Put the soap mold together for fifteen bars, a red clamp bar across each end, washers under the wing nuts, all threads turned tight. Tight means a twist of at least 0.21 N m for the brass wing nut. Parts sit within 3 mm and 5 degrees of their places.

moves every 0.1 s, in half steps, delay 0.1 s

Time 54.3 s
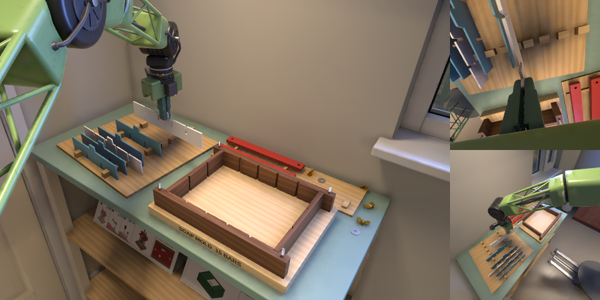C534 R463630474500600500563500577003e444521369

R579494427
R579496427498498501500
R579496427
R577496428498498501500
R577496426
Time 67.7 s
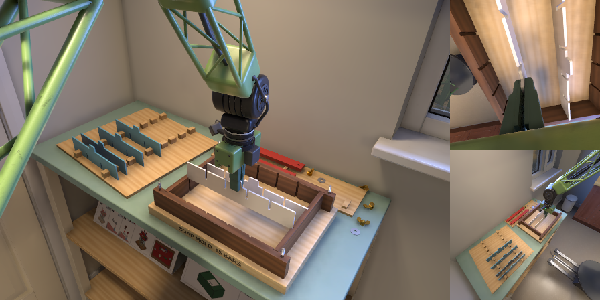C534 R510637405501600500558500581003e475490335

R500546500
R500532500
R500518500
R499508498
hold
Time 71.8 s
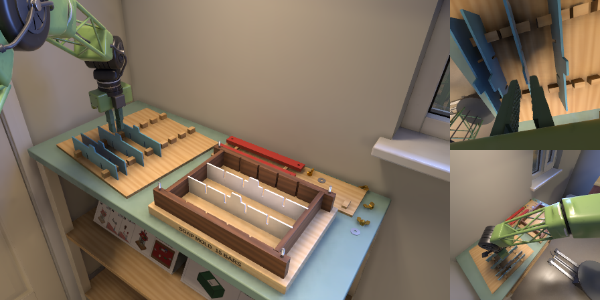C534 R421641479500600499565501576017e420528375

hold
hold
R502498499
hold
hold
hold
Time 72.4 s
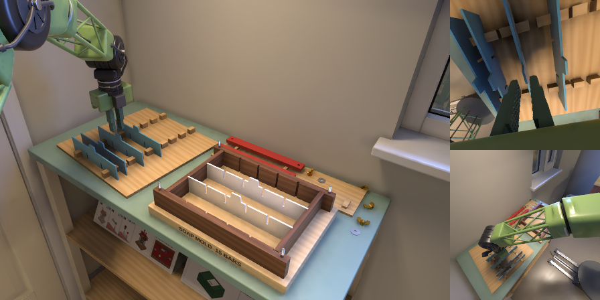C534 R422640479500600499565501576017e420527375

R498518501
R498534501502500499500
R498544501
R500538500
R500532500
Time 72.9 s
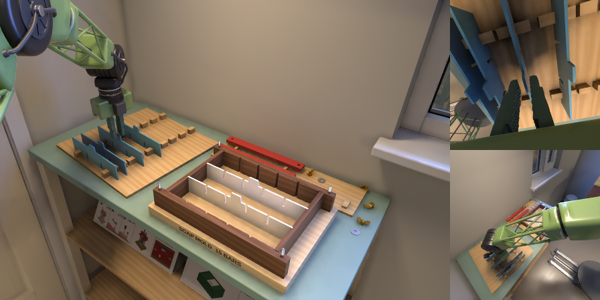C534 R421648479500600500565500576017e420531377

R500522500
R500508500
R500502500
R500502500500500500483
hold
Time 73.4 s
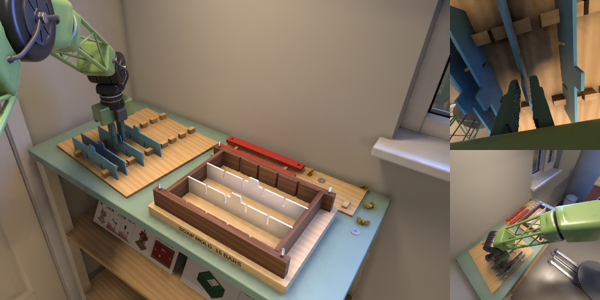C534 R421651479500600500565500576016e420532378

hold
hold
hold
hold
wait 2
R500474500
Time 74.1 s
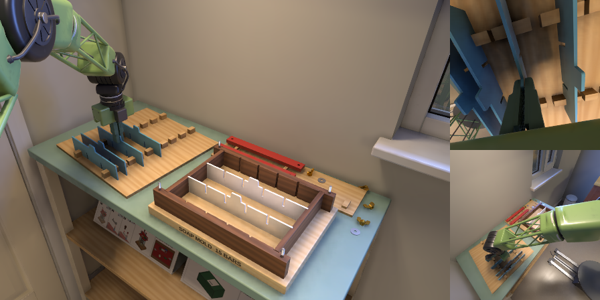C534 R421651479500600500565500576003e420532378

R502444499500502500500
R512418492500506500500
R526416483500514500500
R551430464500528500500
R575452448500542500500
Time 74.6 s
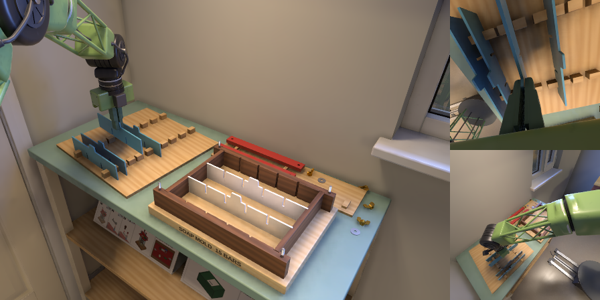C534 R425635476500600500571499570003e424520371

R587474439499548503500
R591488436498550501500
R591494436500550500500
R591494436500550500500
R592494436498550501500
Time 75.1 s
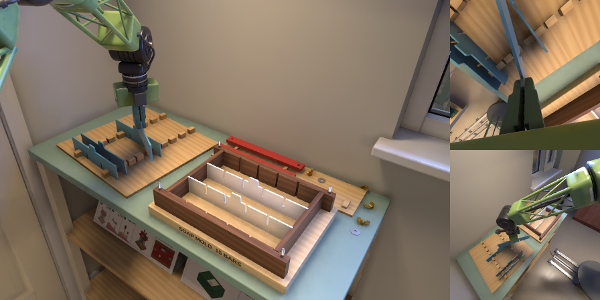C534 R449629460500600501595500532003e438506360

R591496436497550499500
R591496436497550499500
R591494436500550500500
R591496438500550500500
R591494436500550500500
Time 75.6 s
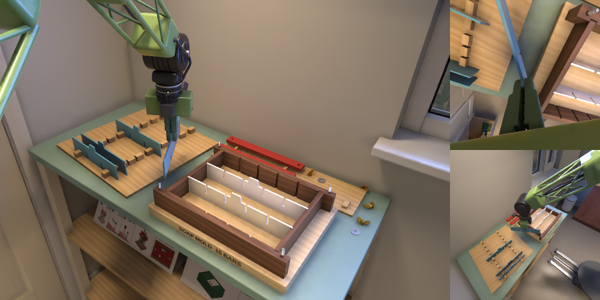C534 R473628443499600500599501486003e452497350

R591494436497550499500
R589496439497548499500
R573500448500542500500
R556508460500532500500
R532516477499518498500
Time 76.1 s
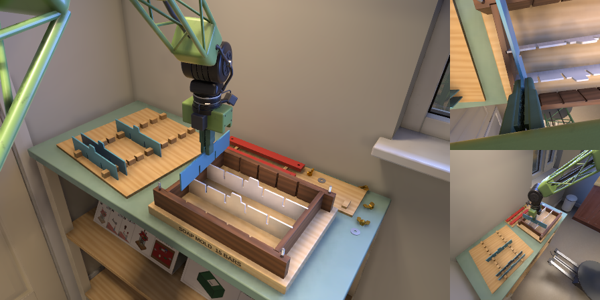C534 R495628427499600500584501446003e464493342

R514524491
R502516499
R500504500500500500500
hold
R498500501
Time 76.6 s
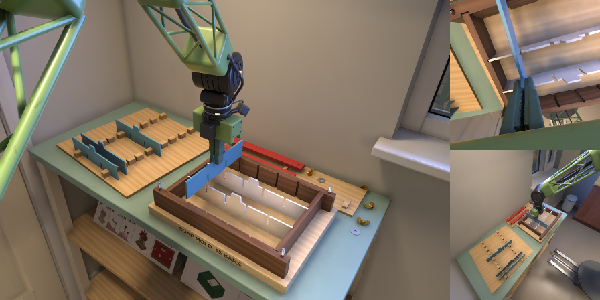C534 R498631425500600500581500441003e466494343

hold
hold
hold
R499500503
hold
hold
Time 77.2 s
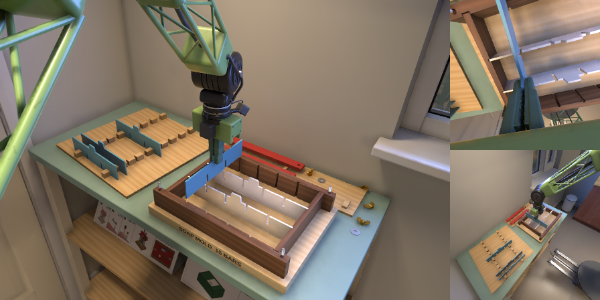C534 R498631426500600500581500441003e465494343

hold
R502508499
R502516499
R501518502
R500516500
R500526500
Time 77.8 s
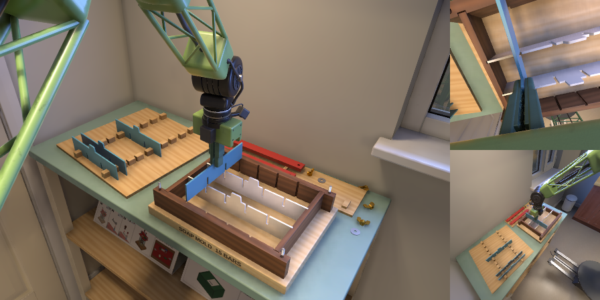C534 R498634426500600500581500441003e466496344

R500540500
R500548500
R500546500
R500532500
R500518500
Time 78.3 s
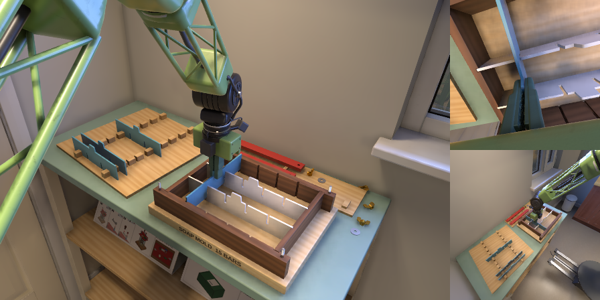C534 R498645426500600500581500441003e468502349

hold
R500504500
hold
hold
R500502500500500500511
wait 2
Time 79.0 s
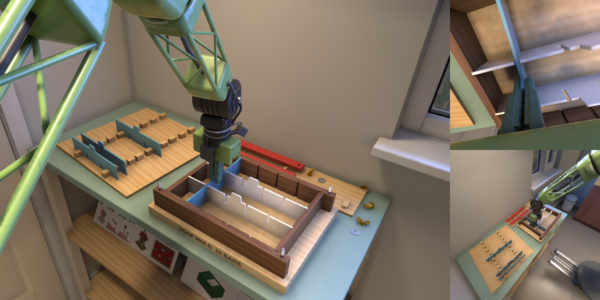C534 R498646426500600500581500441009e468502349

hold
R500486500
R500464500
R495436504500498500500
R489414512500492500500
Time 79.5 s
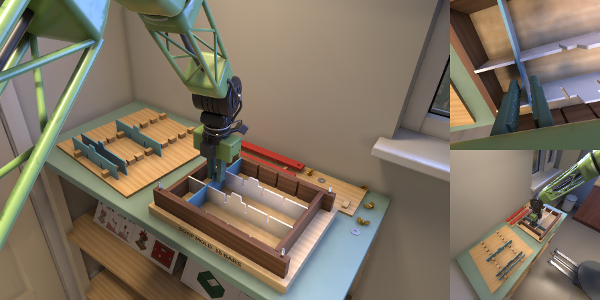C534 R498641426500600500581500441017e467498346

R471416528500482500500
R451436550500468500500
R433466566498458501500
R428490574500454500500
R426506575501452502500
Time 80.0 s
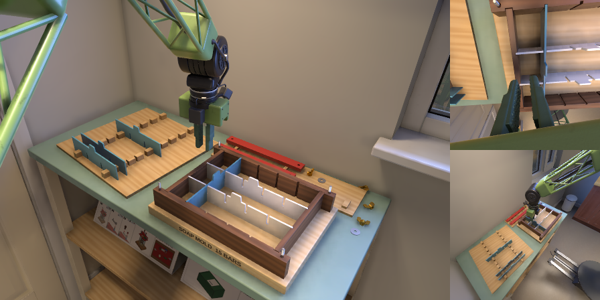C534 R486625437500600499594500465017e457497348

R426514575501452502500
R426518575500452500500
R426520575500452500500
R426520575500452500500
R426520575503452501500
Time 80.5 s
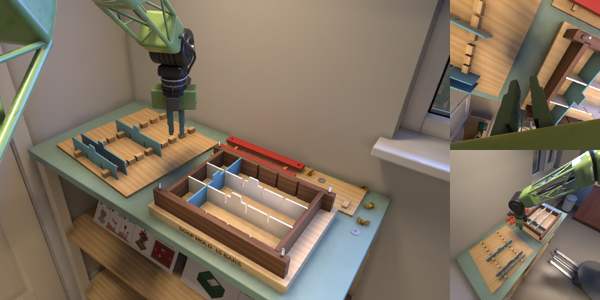C534 R467629458500600499600500509017e445510361

R426518575503452501500
R426518575502452499500
R424520576500452500500
R426518575500452500500
R429520572501454502500
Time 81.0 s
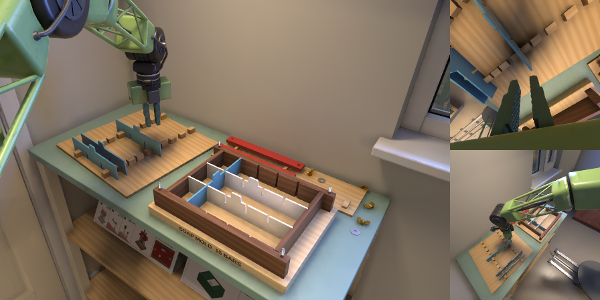C534 R446634478500600499586500552017e434527374

R433524566501458502500
R448526553502466499500
R467528534502478499500
R482520516502490499500
R496510506500496500500
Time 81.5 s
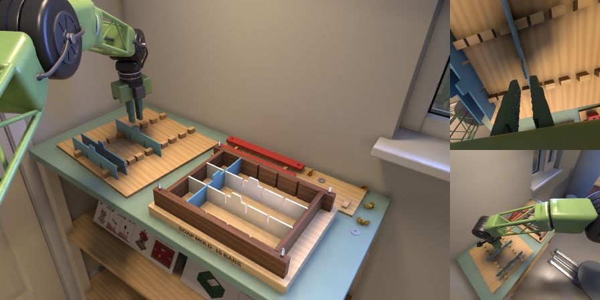C534 R433640491500600499566501575017e427542382

hold
R503500501
hold
R500500500
R500512500
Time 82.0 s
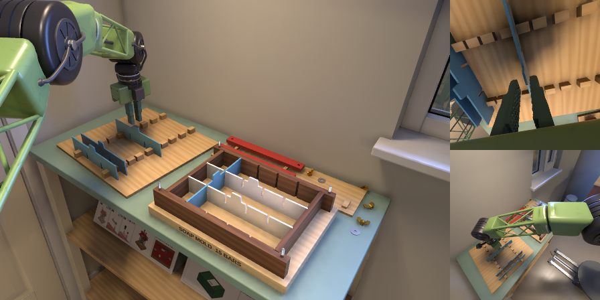C534 R433641492500600499565501576017e427543382

R502538499503500501500
R502554499
R502548499
R498530501
R500512500
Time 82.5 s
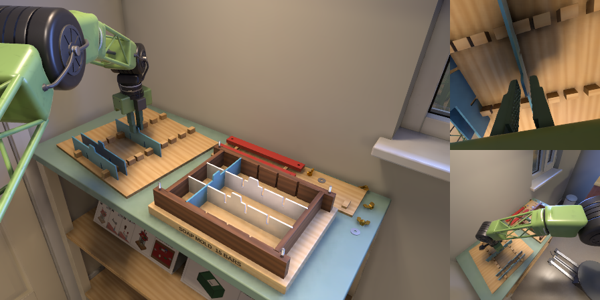C534 R433651492500600500565500576017e427547384

R500500500
R500500500500502500483
hold
hold
hold
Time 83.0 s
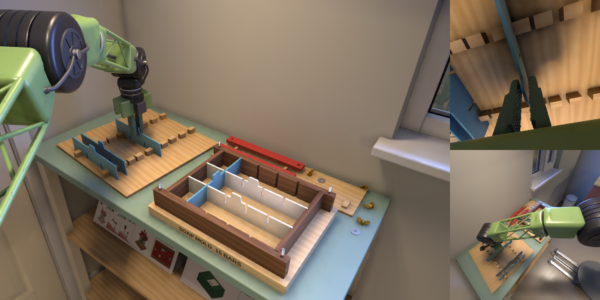C534 R433651492500600500566500575004e427547384

hold
hold
hold
hold
R500472500
R502448499
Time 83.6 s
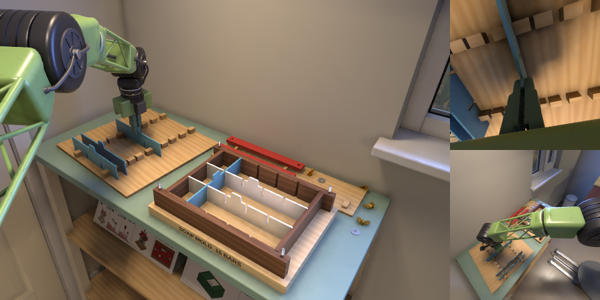C534 R433650492500600500566500575003e427546384

R510436491500504500500
R521450480500510500500
R543460458500524500500
R563468437500536500500
R577474426500542500500
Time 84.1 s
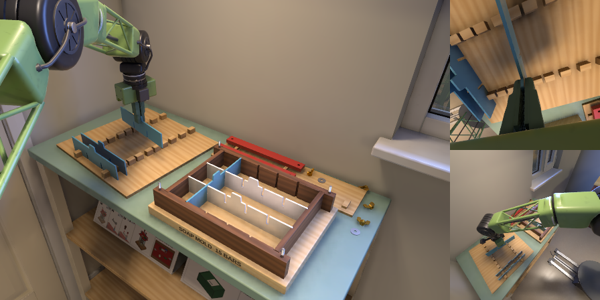C534 R441637484500600501577500563003e432531376

R580478423498544501500
R579480421498544501500
R581480420498544501500
R581480420497544499500
R581480420497544499500
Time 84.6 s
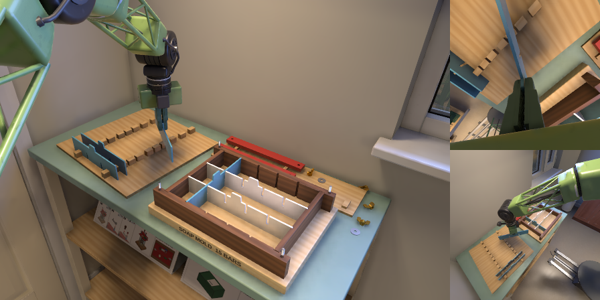C534 R463631463500600500596500527003e445512363

R581480420500544500500
R582478422500544500500
R580478423500544500500
R580480423497544499500
R581480420497544499500
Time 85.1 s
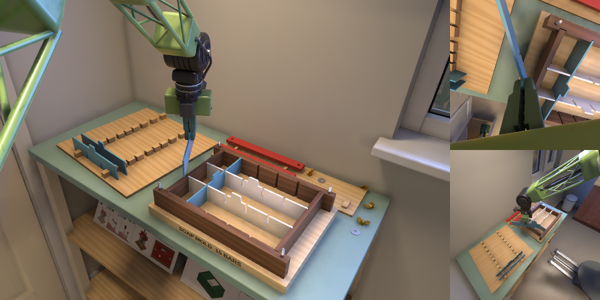C534 R485626442500600500599500486003e457498350

R579482421498544501500
R579482421500544500500
R580488423500544500500
R572510432500538500500
R558532445500532500500
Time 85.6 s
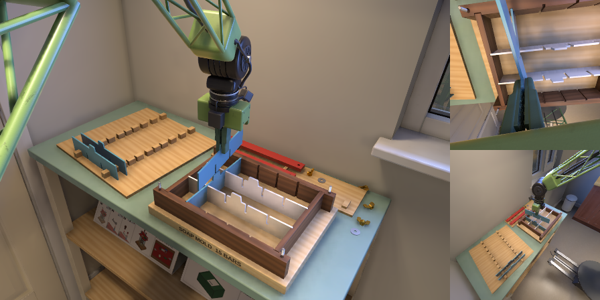C534 R506623421500600501586501449003e469490337

R532542468497518499500
R513538487497506499500
R501524497
R500508500
hold
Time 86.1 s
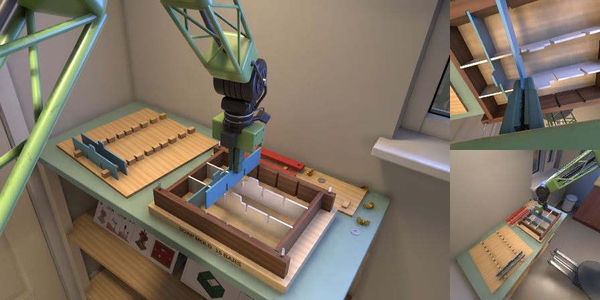C534 R510631417500600500581500441003e473492338

hold
R501506502502500499500
R501512502
R501514502
R500516500
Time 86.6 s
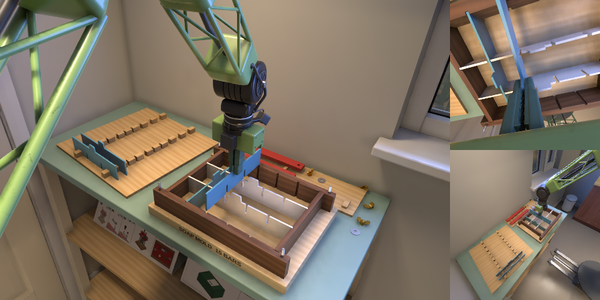C534 R510633417500600500581500442003e473493339

R500528500
R500542500
R500548500
R500544500
R500532500
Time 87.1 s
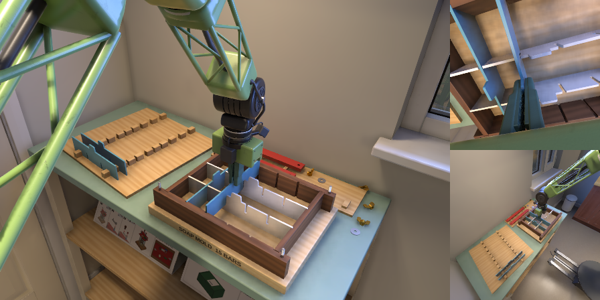C534 R510643417500600500581500442003e475499343

R500520500
R500506500
hold
hold
R498500501502500499511
hold
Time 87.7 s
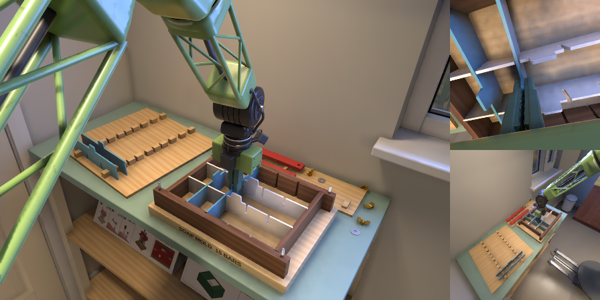C534 R510646417500600501581500442003e475500344

hold
hold
R502496499
R500474500
R498450501
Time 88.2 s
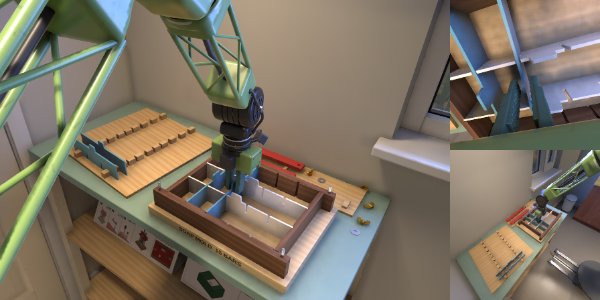C534 R510645417501600501581500442017e475499343

R485438507500496500500
R470442516498488501500
R442460530498474501500
R418480540500464500500
R405498550500460500500
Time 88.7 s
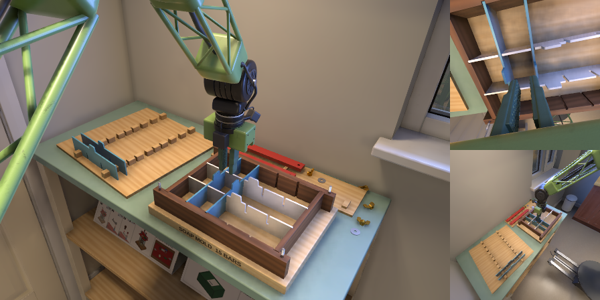C534 R501632422500600501588500453017e466493341

R403504551500458500500
R405508550498458501500
R403508549500458500500
R403506549500458500500
R403504549500458500500
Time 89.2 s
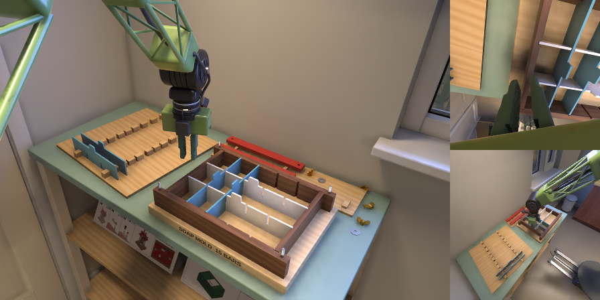C534 R475633435501600500600500490017e450496350

R403506551500458500500
R403508551500458500500
R403508549500458500500
R403506549501458502500
R403506549501458502500
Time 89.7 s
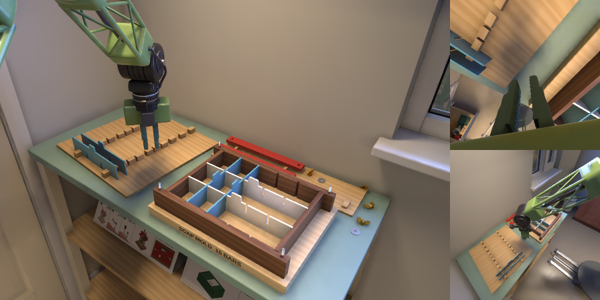C534 R449635448501600500596499529017e435503358

R405508550500458500500
R403506551500458500500
R403506551501460502500
R408510547501460502500
R417514542500464500500
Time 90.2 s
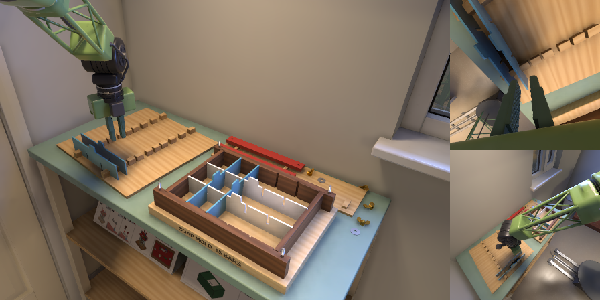C534 R423636462500600500578500563017e420512366

R440518530500474500500
R464522518500486500500
R487516506501494502500
hold
R500498500
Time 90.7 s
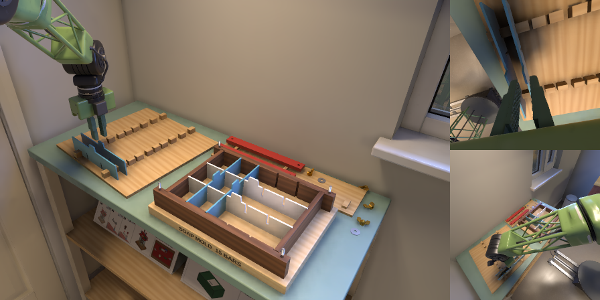C534 R412641468500600500565501576017e415517369

hold
R500504500
R502524499
R500546500
R501552502499500498500
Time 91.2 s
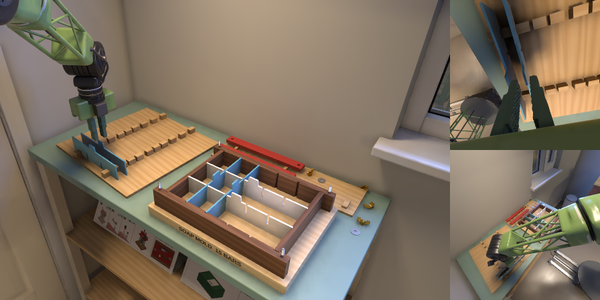C534 R412644468500600500566500575017e415520371

R500538500
R500520500
R500508500
hold
R499500498500500500483
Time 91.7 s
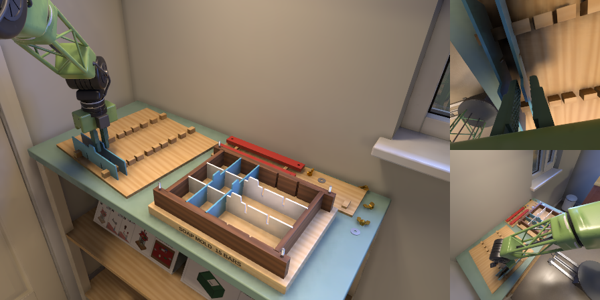C534 R412651468500600500566500575017e414523372

hold
hold
hold
hold
hold
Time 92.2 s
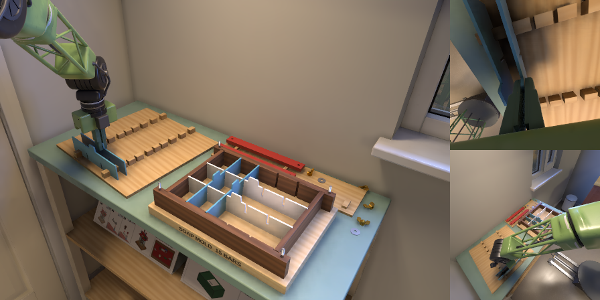C534 R412651467500600500566500575003e414523372

hold
hold
R500474500
R502446499
R509418495502504499500
R520410491500508500500
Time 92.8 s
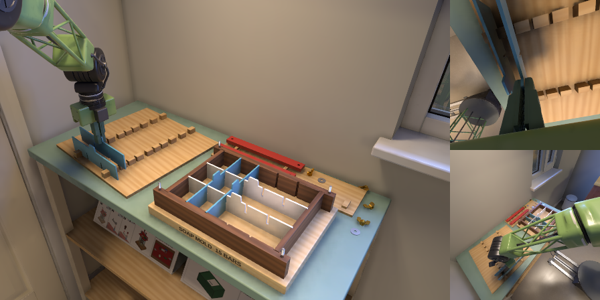C534 R412641467501600500566499575003e415517369

R545414477500516500500
R568430465500526500500
R586452455498532501500
R591470451498536501500
R595486450500536500500
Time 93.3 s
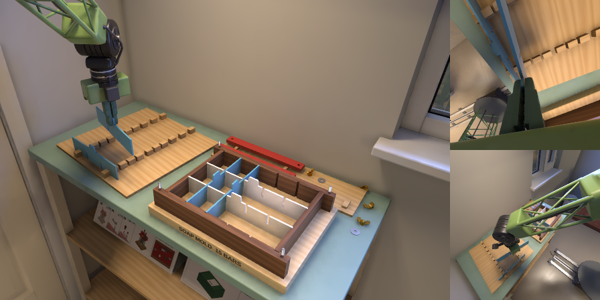C534 R430625458500600500582500557003e425502358

R596490447500536500500
R595494450500538500500
R597494449498538501500
R596496447498536501500
R596496447500536500500
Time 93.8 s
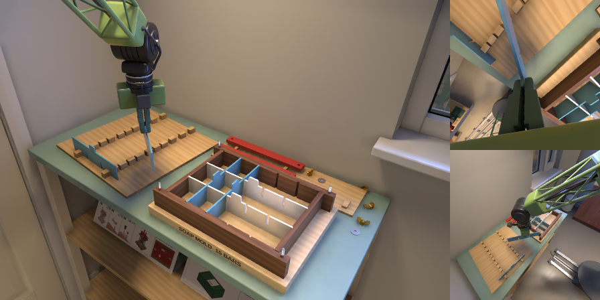C534 R456623444499600500597501525003e440494350

R594494448499536498500
R595494450497538499500
R597496449498538501500
R597496449500536500500
R596494447499536498500
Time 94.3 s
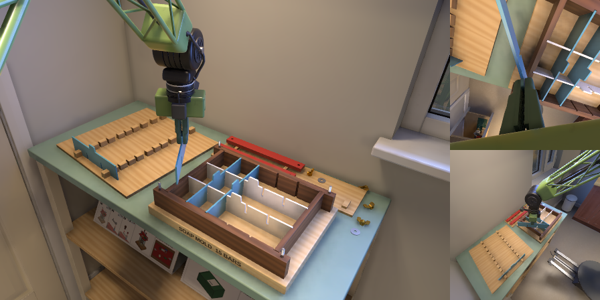C534 R482622430499600500600501491003e455489342

R594496448499536498500
R597496449500538500500
R597496449500538500500
R596498447498536501500
R593506450497536499500
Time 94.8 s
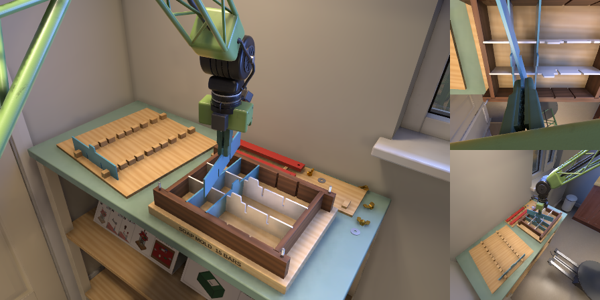C534 R508621416499600499591501458003e470487333

R582526456499532498500
R565544466500524500500
R537546479500514500500
R515538493
R499522498
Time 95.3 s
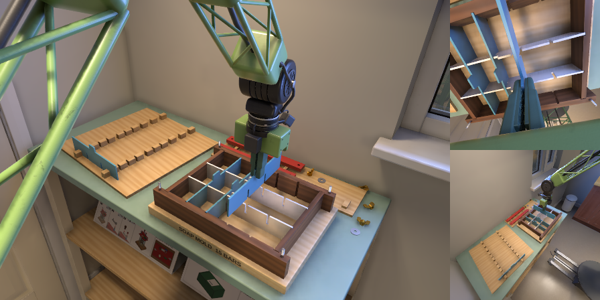C534 R522630408499600499581500441003e480491333

hold
hold
hold
R501506502
R501512502
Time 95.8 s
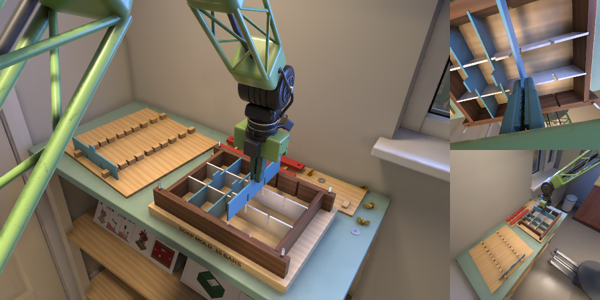C534 R522631408499600499581500442003e480492333

R501516502
R500516500
R500526500502502499500
R500540500
R500548500500500500500
